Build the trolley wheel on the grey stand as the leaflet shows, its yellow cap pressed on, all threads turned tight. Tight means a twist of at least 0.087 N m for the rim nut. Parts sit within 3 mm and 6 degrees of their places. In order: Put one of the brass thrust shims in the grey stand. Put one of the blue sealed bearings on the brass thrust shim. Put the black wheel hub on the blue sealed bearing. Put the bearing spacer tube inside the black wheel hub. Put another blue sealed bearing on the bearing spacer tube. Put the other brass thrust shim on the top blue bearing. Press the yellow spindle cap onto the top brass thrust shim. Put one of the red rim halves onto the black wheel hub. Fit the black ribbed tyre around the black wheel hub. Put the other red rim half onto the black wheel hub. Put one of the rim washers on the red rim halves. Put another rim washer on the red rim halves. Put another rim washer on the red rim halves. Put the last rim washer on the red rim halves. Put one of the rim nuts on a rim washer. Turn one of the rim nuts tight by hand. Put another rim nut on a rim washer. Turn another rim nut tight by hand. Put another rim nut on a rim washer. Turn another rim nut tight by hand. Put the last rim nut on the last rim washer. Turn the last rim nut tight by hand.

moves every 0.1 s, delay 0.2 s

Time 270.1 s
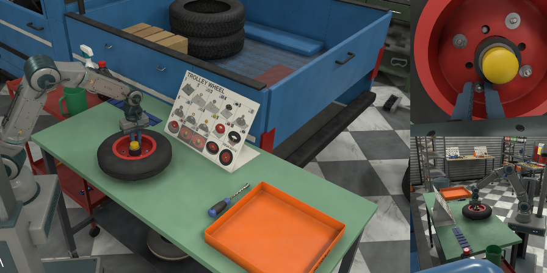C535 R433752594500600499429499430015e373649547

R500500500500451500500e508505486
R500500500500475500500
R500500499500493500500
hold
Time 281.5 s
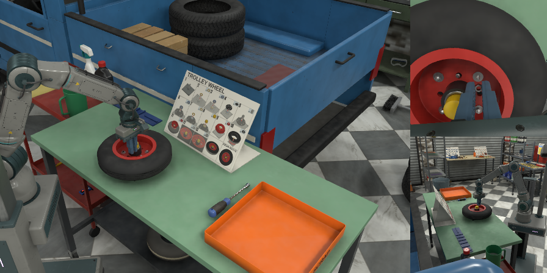C535 R433744570499600500438499421009e362644540

R500506501
R500512501500500499500
R500516500
R500514500
R499511500
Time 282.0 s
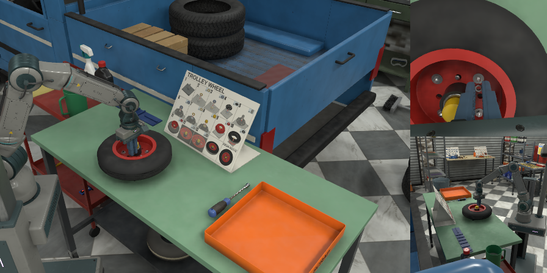C535 R433748570500600500438500421009e364644540

R500507501
R500505500
R500505500
hold
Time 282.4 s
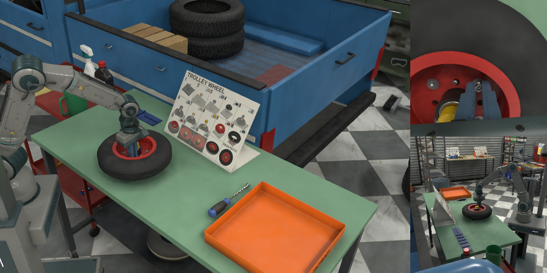C535 R433751570500600500438500421009e366645540

hold
R500501500500524500500
R500501500500547500500
R500501500499559500500
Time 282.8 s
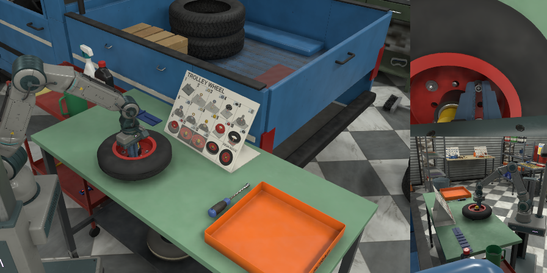C535 R433752570500600500431500428009e366645540

R500501500499560500500e499500508
R500501500500561500500
R500501500500561500500
R500501500500561500500
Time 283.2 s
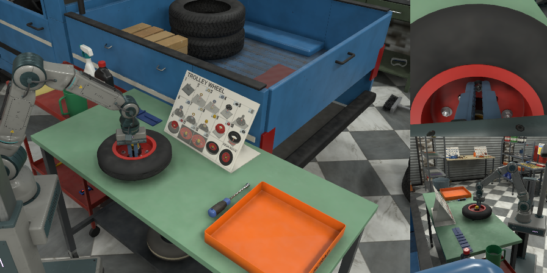C535 R434752570500600499401500513009e365645544

R500501500500560500500
R499501500500560500500
R499501500500561500500
R499501500500561500500
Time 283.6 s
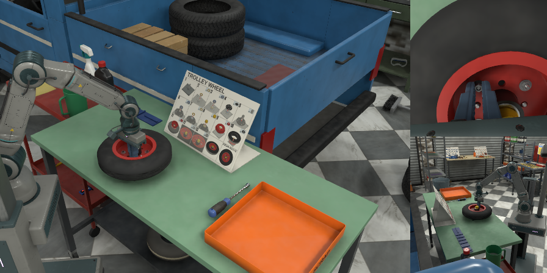C535 R434752570500600499435501576009e363645548

R499501500500561500500
R499501500500560500500e499500506
R499501500500560500500
R499501500500561500500
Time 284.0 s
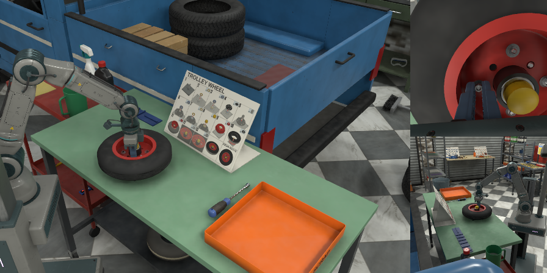C535 R434752570500600499525501597009e362645552

R499501500500561500500
R499501500500560500500
R499501500500560500500
R499501500500560500500
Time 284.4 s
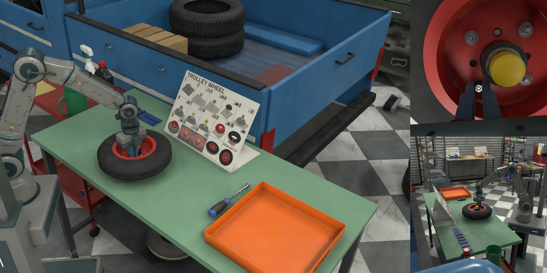C535 R433752570500600499584501554009e361645555

R499501500501560500500
R500501500501560500500e499501507
R500501500500560500500
R500501500500560500500
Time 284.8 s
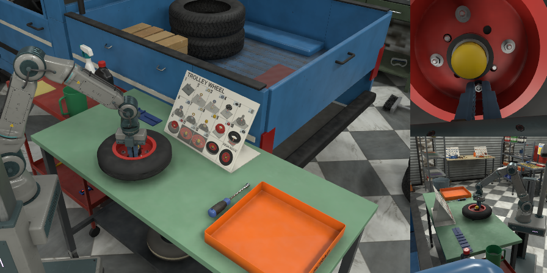C535 R433752570500600500596500473009e360645559

R500501501500556500500
R500501501500536500500
R500501500500515500510
R500501500500503500506
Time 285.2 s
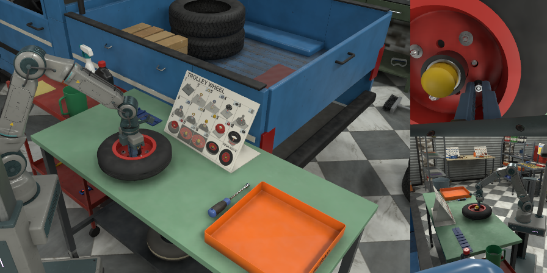C535 R433752570500600500553500415009e359646563

hold
hold
R500499500500495500500
R500500500500475500500
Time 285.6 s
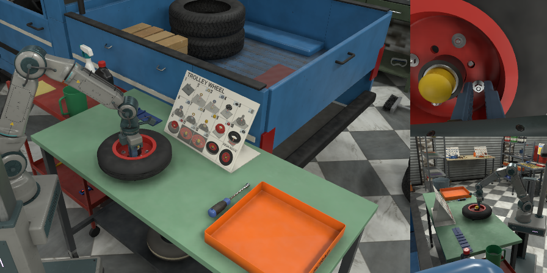C535 R433752570499600500552500415015e360646563

R500501500500453500500e503499489
R500501500500441500500
R500500500500439500500
R500500500500438500500
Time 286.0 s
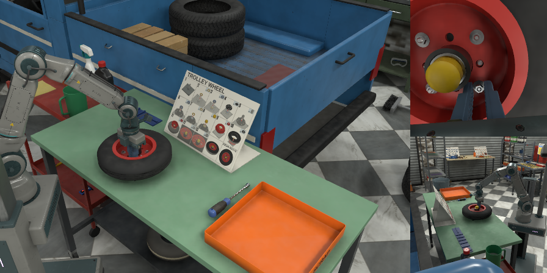C535 R433752570499600499589500454015e361645560

R500500500500438500500
R500500500500438500500
R500500500500438500500
R500500500500438501500e504499488
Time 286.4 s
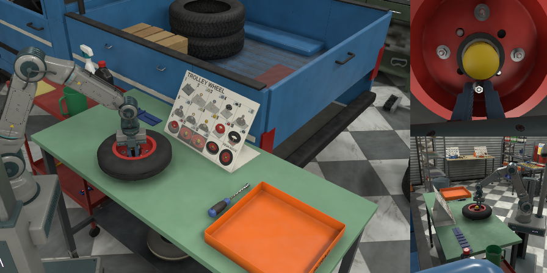C535 R433752570500600499593501538015e361645556

R500500500500438501500
R500500500500438500500
R500500500500438500500
R500499500500438500500
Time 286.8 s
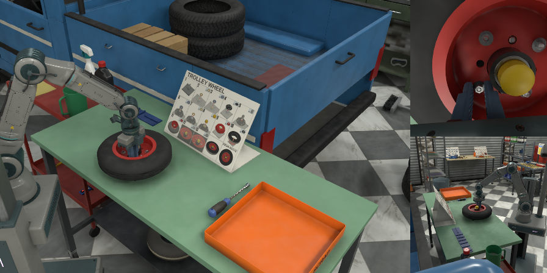C535 R433752570500600499520501598015e363645552

R500500500500438500500
R500500500500438500500
R500500500500438500500e504501488
R500500500500438500500
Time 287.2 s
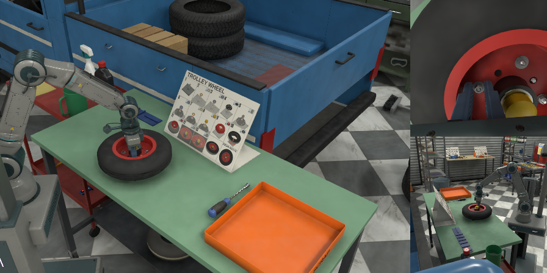C535 R433752570500600499446501584015e363645549

R500500500500438500500
R499500501500438500500
R500500500500438500500
R500500499500438500500
